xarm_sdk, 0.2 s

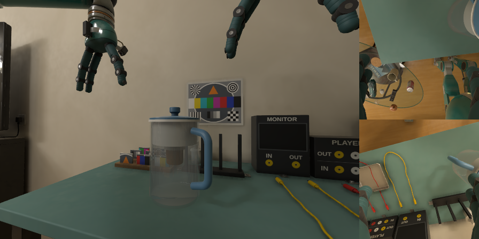R 434 -3 320, 1 0 -100, 0 100 0, 126, tips 0 -75 146, 12 74 147, -12 74 147. L 394 376 283, 1 0 -100, 0 -100 0, 126, tips 0 75 145, 12 -74 147, -12 -74 147. Base. Camera 171 40 184, 89 45 2, 45 -89 0
right.set_servo_cartesian([433.9, -3.3, 320.0, 179.9, 0.3, 179.9])
right.set_gripper_position(850)
right.move_thumb(0.0, -74.9, 145.6)
right.move_index(11.5, 73.6, 146.8)
right.move_middle(-11.5, 73.6, 146.8)
left.set_servo_cartesian([394.1, 376.1, 283.1, 179.9, -0.3, 0.1])
left.set_gripper_position(850)
left.move_thumb(0.0, 75.1, 145.4)
left.move_index(11.5, -74.1, 146.5)
left.move_middle(-11.5, -74.1, 146.5)
base.move(0.0, 0.0, 0.0)

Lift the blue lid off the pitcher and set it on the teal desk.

right.set_servo_cartesian([439.6, -3.5, 317.6, 179.9, 0.0, 179.9])
left.set_servo_cartesian([399.7, 376.2, 280.9, 179.9, 0.0, 0.1])
base.move(38.6, 0.0, 0.0)
